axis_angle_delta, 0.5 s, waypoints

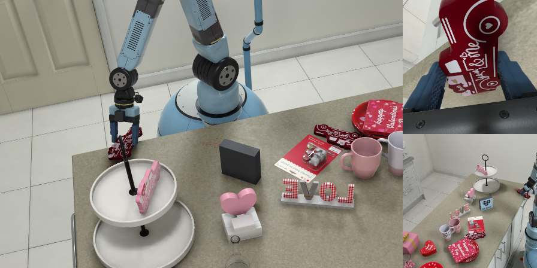R 387 -385 27, 36 -19 -91, 48 88 1, 68. Camera 1947 -305 1321, -76 9 -65, 20 97 -10

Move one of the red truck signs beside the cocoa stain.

position: -0.1 0.0 -0.8; rotation: -0.18 0.06 0.98 0.1; gripper: 5.9
